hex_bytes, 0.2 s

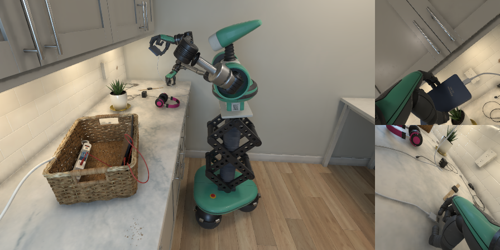R -148 581 1858, -5 100 -4, -72 -6 -69, 15, tips 17 26 107, 17 68 108, 6 43 74, -10 40 66, -22 39 60. L -197 198 1413, -68 73 5, 72 68 -9, 65, tips 15 -5 124, 24 -85 125, 6 -85 125, -10 -43 56, -22 -42 51. Base. Camera 1494, 0 47 88, 100 -1 0

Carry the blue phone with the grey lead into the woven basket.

7FF80783A800800800D8B800800800800800800800800800800800800800800800800800800800800800790800800800800800800800800800800800800800800800800800800
